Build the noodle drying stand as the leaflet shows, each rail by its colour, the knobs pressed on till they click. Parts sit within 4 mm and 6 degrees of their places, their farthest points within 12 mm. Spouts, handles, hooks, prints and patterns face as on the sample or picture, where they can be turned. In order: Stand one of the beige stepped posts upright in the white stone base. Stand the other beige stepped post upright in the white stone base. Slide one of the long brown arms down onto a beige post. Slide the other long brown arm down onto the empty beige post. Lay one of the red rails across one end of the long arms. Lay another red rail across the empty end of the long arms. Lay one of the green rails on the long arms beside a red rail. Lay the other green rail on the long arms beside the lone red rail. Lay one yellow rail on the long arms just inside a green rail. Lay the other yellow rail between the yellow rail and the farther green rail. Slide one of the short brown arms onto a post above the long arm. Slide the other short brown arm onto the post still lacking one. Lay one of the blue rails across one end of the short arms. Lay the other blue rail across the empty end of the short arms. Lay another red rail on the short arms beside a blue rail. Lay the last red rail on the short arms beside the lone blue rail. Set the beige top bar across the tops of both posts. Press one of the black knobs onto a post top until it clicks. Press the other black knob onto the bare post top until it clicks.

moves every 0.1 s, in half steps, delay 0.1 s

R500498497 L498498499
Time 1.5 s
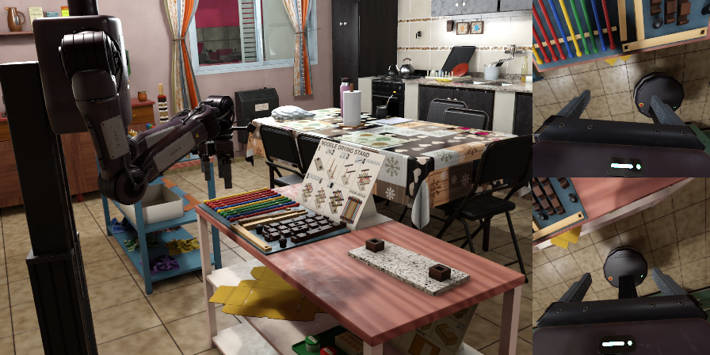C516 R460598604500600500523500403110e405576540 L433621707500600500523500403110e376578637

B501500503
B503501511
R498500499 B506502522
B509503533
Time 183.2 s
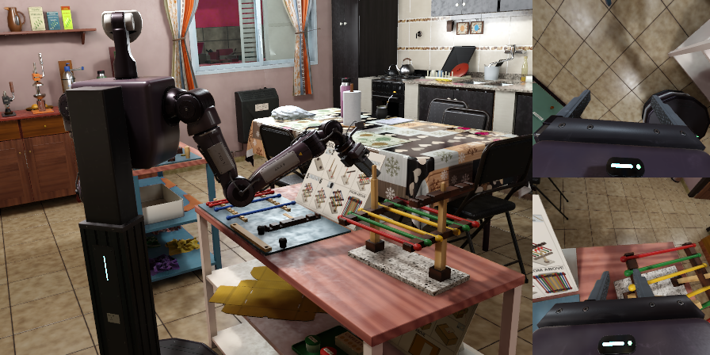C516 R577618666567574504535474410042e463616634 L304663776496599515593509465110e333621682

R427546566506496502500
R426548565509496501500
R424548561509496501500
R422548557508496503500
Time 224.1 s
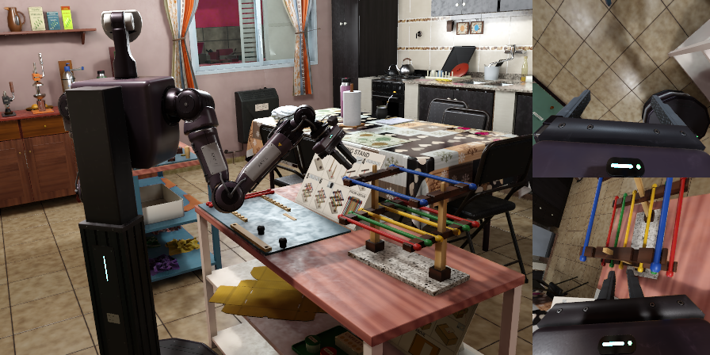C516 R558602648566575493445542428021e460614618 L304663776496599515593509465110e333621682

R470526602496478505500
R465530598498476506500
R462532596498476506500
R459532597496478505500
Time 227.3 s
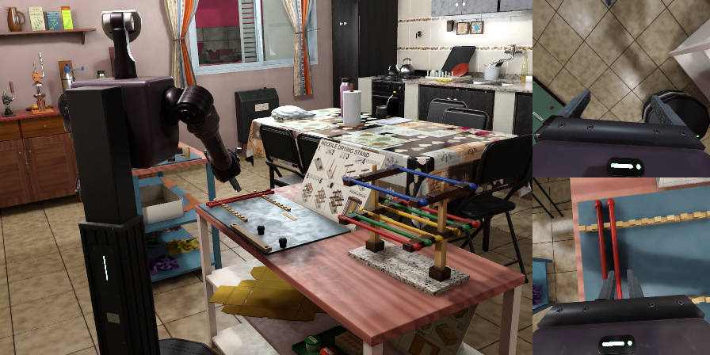C516 R455659783538590520547500412021e454606682 L304663776496599515593508465110e333621682

R492502504
hold
hold
hold
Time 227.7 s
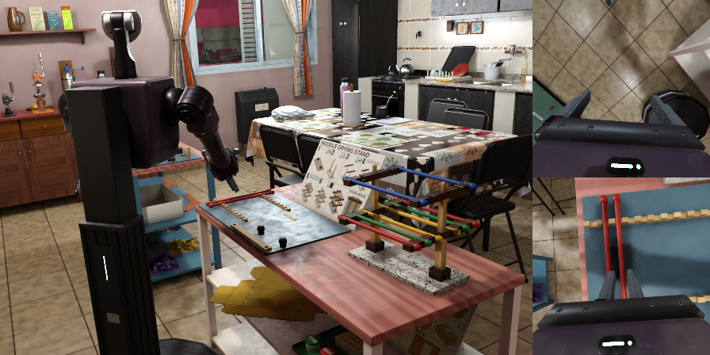C516 R453660784538590520548500412021e452606684 L304663776497599515593508465110e333621682

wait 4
R504500495
R505500496
hold
hold
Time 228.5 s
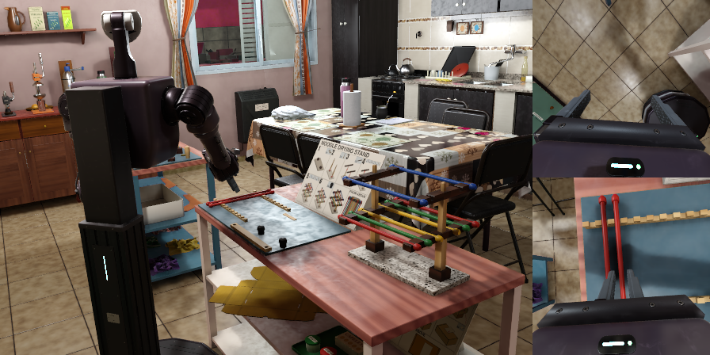C516 R454661784538590520548500412021e452606684 L304663776496599515593508465110e333621682

hold
R500512497
R500528497
R501540498
R501542498
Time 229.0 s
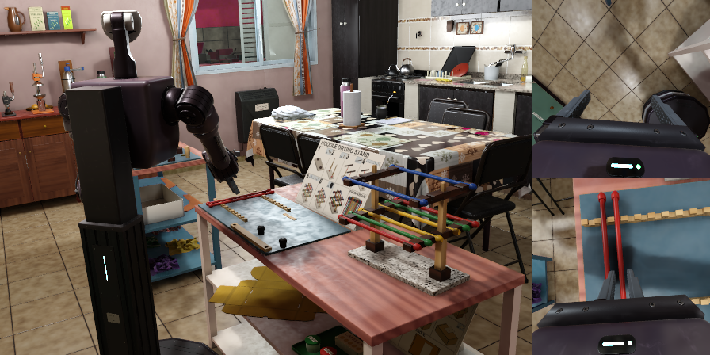C516 R454664784538590520548500412021e451606684 L304663776496599515593508465110e333621682

R501534498
R500524497
R500512497
hold
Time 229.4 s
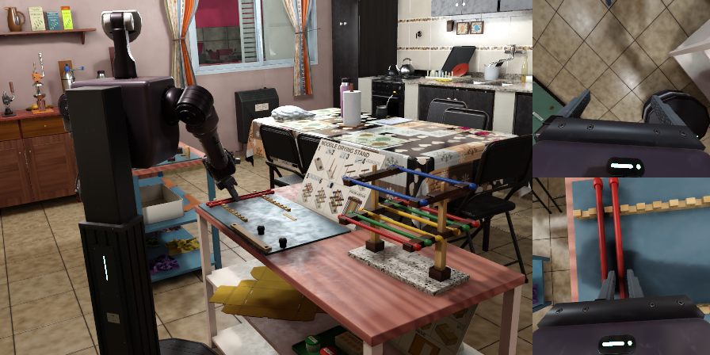C516 R454672784538590520548500412021e449606685 L304663776496599515593508465110e333621682

hold
hold
hold
R502498497500498500479
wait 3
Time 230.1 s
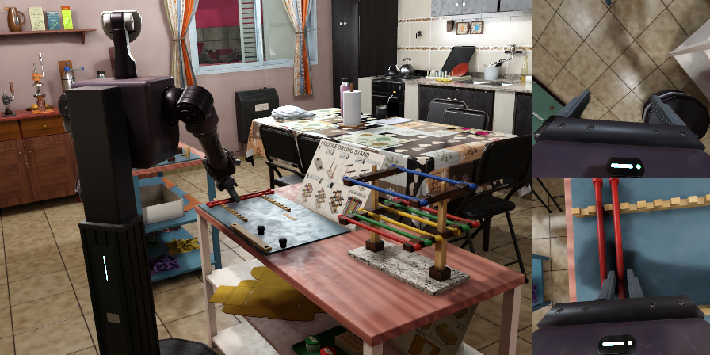C516 R454672784537590520548500412021e449606685 L304663776496599515593508465110e333621682

hold
hold
R501490498
R501472498
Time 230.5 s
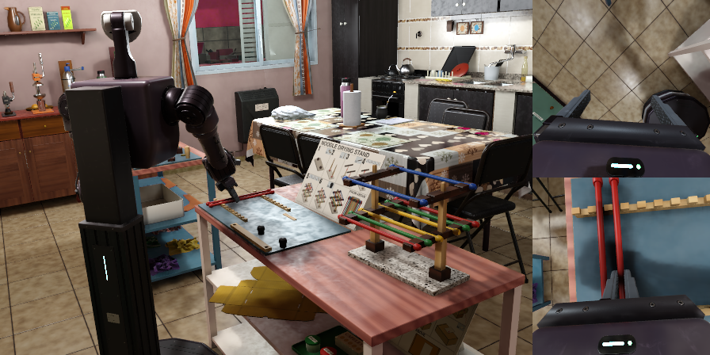C516 R454672784537590520548500412011e449606685 L304663776497599515593508465110e333621682

R508452496502502501500
R519434491
R534424488503502502500
R550426482506504502500
